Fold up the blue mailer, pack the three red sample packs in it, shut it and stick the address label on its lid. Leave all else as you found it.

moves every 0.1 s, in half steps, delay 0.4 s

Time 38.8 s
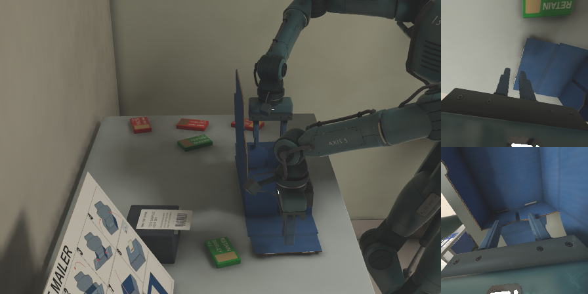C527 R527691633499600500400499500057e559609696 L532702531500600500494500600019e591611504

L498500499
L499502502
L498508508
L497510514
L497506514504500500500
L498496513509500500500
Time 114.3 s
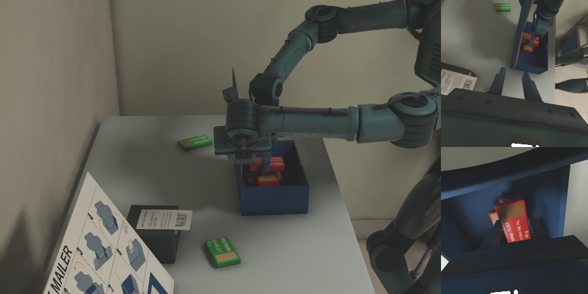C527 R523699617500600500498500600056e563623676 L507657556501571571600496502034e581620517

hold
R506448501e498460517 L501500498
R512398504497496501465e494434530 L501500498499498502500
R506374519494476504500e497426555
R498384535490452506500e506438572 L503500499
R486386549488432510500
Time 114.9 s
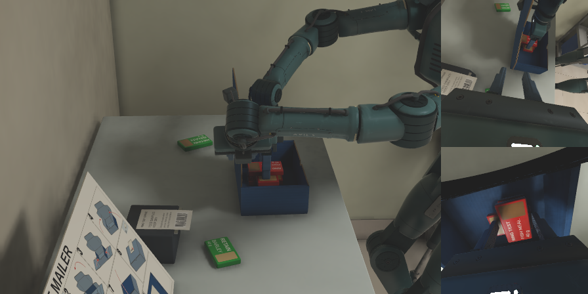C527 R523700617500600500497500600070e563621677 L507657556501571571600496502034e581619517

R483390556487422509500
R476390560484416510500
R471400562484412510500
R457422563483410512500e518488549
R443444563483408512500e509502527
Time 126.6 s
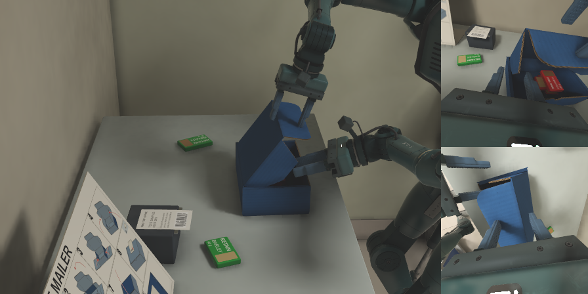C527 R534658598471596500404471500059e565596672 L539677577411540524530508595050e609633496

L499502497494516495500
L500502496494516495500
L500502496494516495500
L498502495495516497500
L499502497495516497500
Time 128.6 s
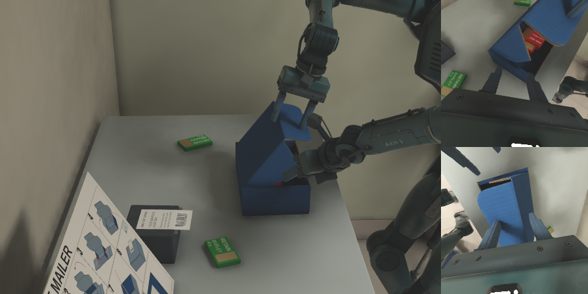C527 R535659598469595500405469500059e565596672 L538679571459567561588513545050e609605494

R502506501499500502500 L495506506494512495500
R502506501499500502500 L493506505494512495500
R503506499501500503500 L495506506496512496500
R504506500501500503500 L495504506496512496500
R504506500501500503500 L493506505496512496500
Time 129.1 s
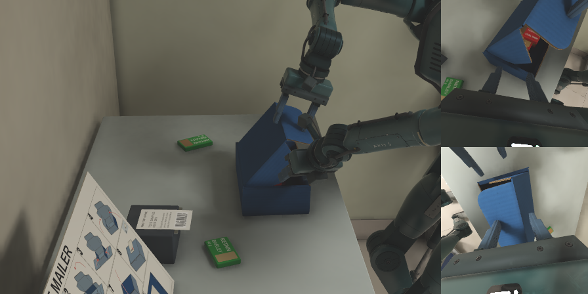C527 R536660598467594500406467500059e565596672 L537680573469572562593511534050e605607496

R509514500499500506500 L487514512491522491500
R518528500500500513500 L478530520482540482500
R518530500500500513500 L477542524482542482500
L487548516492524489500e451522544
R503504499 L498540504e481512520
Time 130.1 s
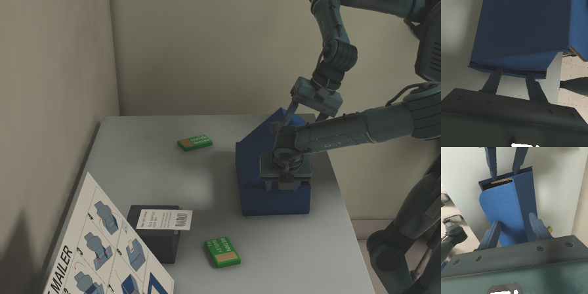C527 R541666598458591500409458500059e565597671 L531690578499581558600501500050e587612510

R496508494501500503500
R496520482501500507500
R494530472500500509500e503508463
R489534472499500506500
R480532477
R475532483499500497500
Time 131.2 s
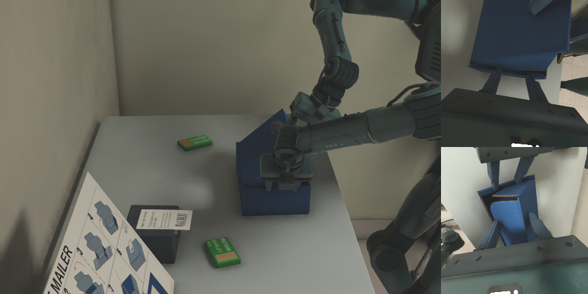C527 R537674592455589500411455500060e565603663 L531690577499581558600501500050e587613509

R496526503499500484500
hold
hold
hold
R508508502502502483529
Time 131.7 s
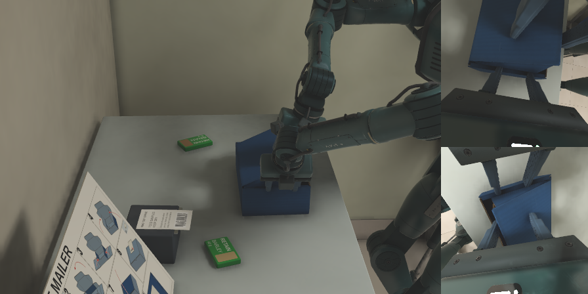C527 R535683591474597500403474499061e564611663 L531690577499581558600501500050e587613509

R521510504503502468500
R523522503501500462500
R521534502501500467500
R515540501499500479500
R508538502500500491500e502518492
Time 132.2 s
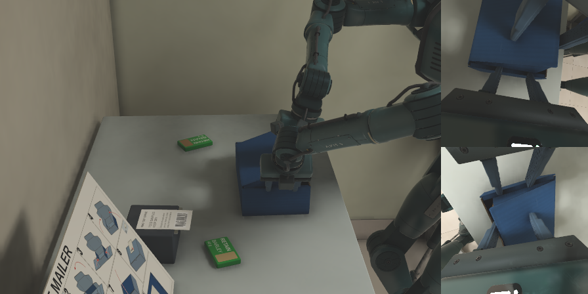C527 R537684591482598500402482500070e564613662 L531690577499581558600501500050e587613509

R504526502
hold
hold
R504512502
R504508502 L502504496
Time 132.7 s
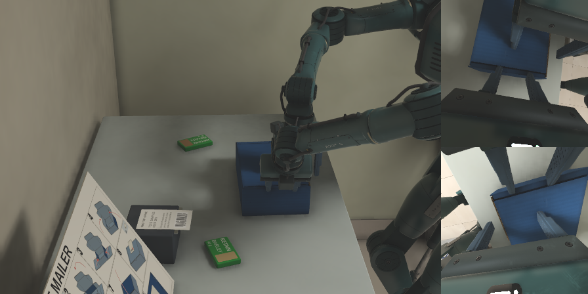C527 R540690592499600500400499500090e565618661 L531690577499581558600501500050e587612509

R504484502 L500470487
R504456502 L493432474496500503481
R502434501 L461420453490498529500
R502434501 L427442432481496555500e537462472
R500460500 L403464417476496573500e532472476
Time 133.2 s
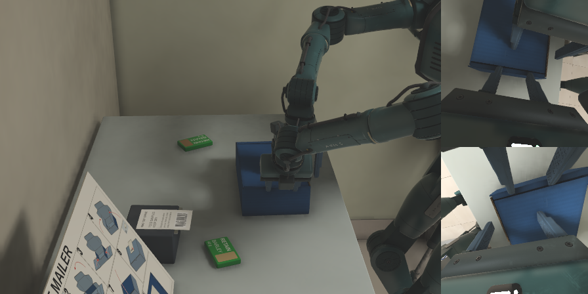C527 R541690592499600500400499500090e565618661 L531689576500582558600500500050e588612509

R498486499 L392476412474496579500e529490479
L391480414473496580500e520512483
L395482415474494579500e515516488
L413484429480496566500e505524494
L431488447485498553500e507552490
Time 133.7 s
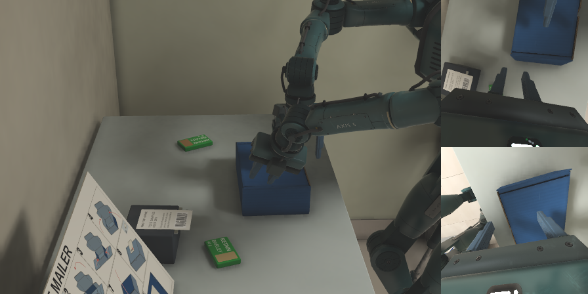C527 R541677592500600500400500499090e564612662 L512675559459580544588547499032e596604502

L440490454487498547500
L453494456489496539500
L474498471
L490500488
L498498499499500502500
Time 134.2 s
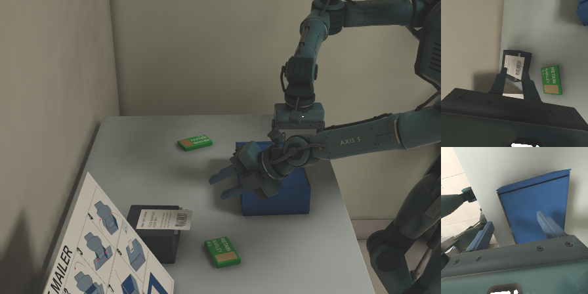C527 R541677592500600500400500499090e564612662 L491671543419551530550586489032e599615500

hold
hold
L497528501502500505500
L495556502504498509500
L494574499504498511500
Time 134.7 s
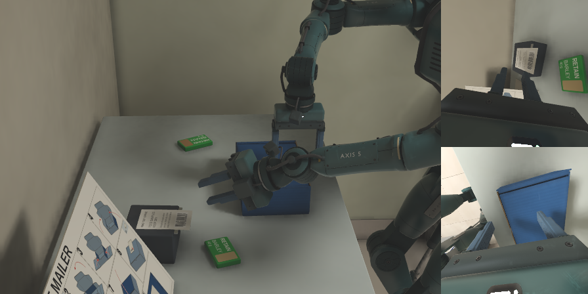C527 R541677592500600500400500499090e564612662 L487670539415544528542590486032e600621499

R500500500 L492570498505498512500
L495568497505498512500
L496564498504498511500
L498542499
L498516499501500503500
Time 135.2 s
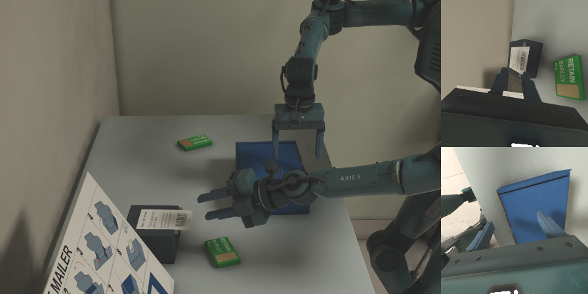C527 R541677592500600500400500499090e564612662 L485682540411536529535593489032e601638503

hold
hold
hold
hold
hold
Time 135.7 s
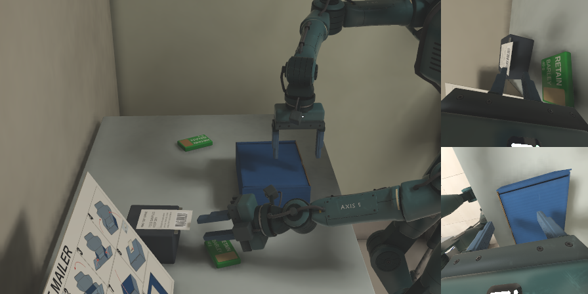C527 R541677592500600500400500499090e564612662 L485691539410531529530595491032e603649507

L499498502
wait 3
L487500504
L470500510
L462498512
L465498511500500500493
L478494507
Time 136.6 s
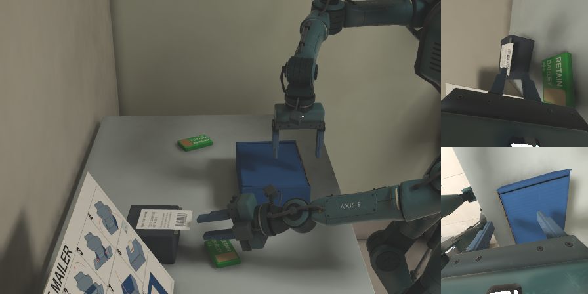C527 R541677592500600500400500499090e564612662 L484691540410531529530595491032e602649508

L492490503500500500493
L499486497500498500493
L501488498500498500493
L500494500500500500495
L500498500
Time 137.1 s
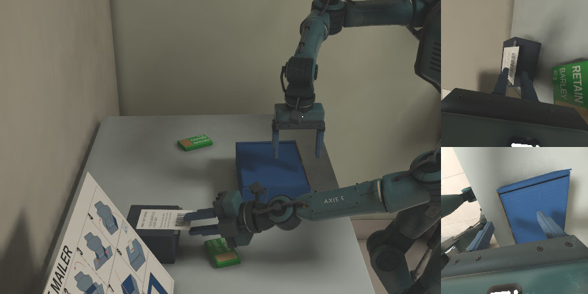C527 R541677592500600500400500499090e564612662 L477689542410531529529595491021e595646512

hold
L500500500500500500496
hold
L500500500500500500497
hold
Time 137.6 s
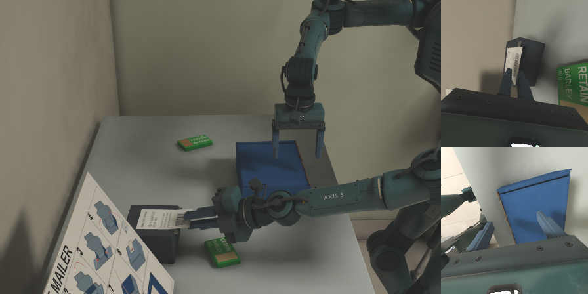C527 R541677592500600500400500499090e564612662 L477688542409531529530595491013e595646511

hold
L500492500
L502480501
L503466499
L505458498
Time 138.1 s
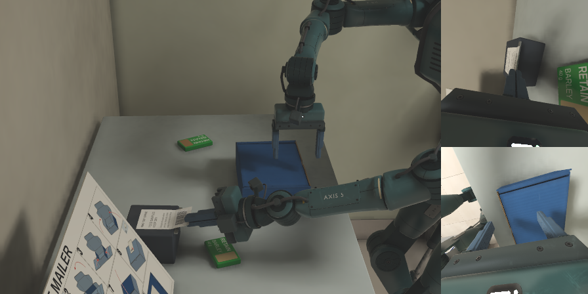C527 R541677592500600500400500499090e564612662 L477688542409531529529595491001e595646511

L505450498
L505450498
L503466499
hold
hold
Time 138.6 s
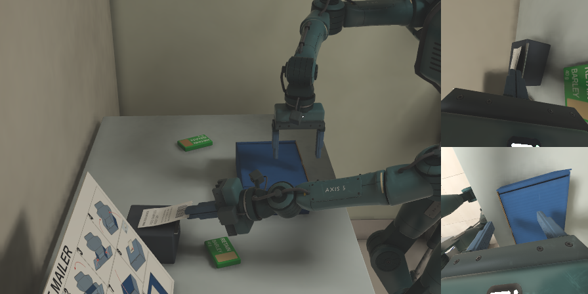C527 R541677592500600500400500499090e564612662 L478680542409531529530595491000e596640507

L500498500
L500498500
R496498504500502500460
R469484525500502500460
R441470546500500500460
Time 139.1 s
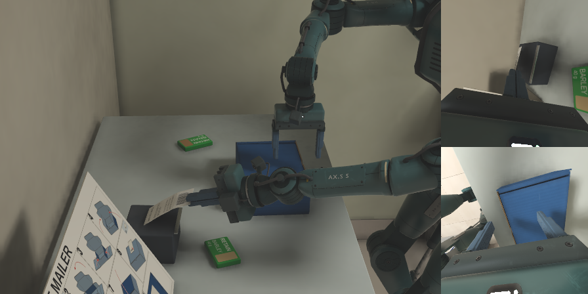C527 R541677592500600500400500499090e564612662 L478675541409531529530595491000e597637506

R427462560500500500460
R427462560500500500460e495482522
R425460559500500500460e498480517
R430464554500500500464e500482509
R458478535e500490504
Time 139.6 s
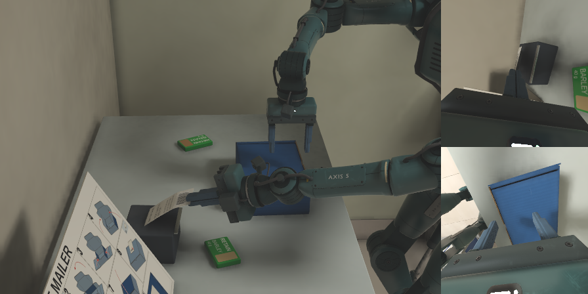C527 R533673598500600500400500500063e564610667 L478675541409531529530595491000e597637506

R485492512e498498499
hold
R500502500
hold
L504496506
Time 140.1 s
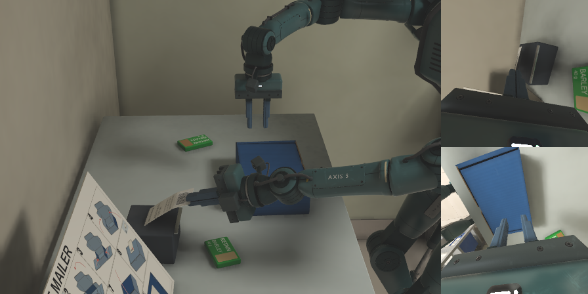C527 R517665610500600500400500500018e563607670 L478675541409531529530595491000e597637506

L528470532502500505500
L554442561504498511500
L573438577504498511500
L577452586502498510500
L581476593502498510500
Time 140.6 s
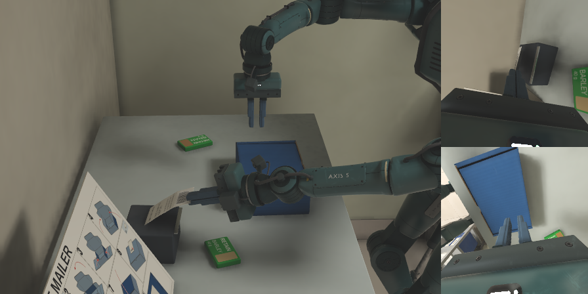C527 R517666610500600500400500500014e563607670 L480672544409530529529595491000e599638505

L584492596503498508500
L584502596503498508500
L584508596503498508500
L584516599503498508500
L583518598502498510500
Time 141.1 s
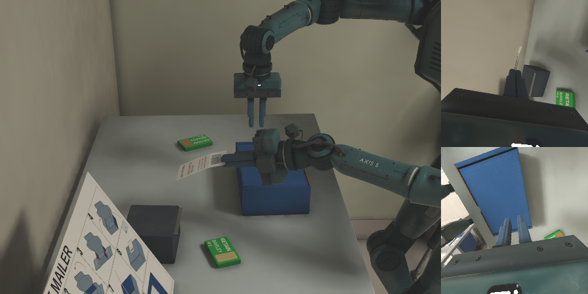C527 R517665610500600500400500500014e563607670 L501662567406521528520598494000e611653505

L583522598502498510500
L584522596503498508500e538568571
L585522597503498508500e543562575
L579520592502498510500e545554574
L549512558
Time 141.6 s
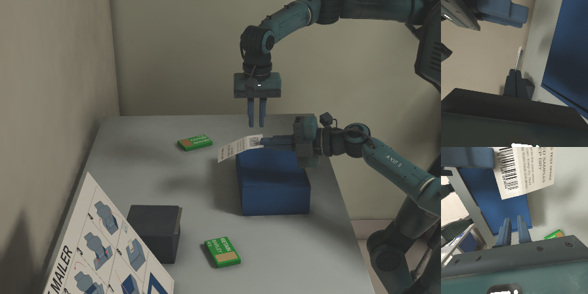C527 R517665610500600500400500500014e563607670 L523666593404513527512599496000e620672519

L518504522
hold
hold
hold
hold
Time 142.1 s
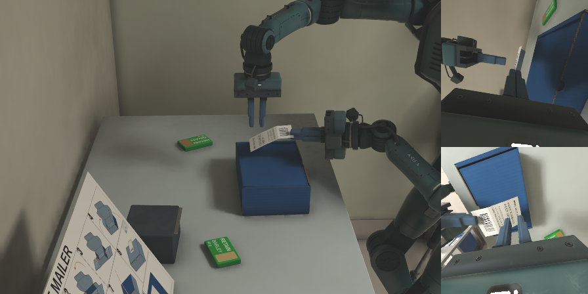C527 R517665610500600500400500500014e563607670 L539669610403507525507600498000e628683533

L499502497
hold
L498502499
hold
hold
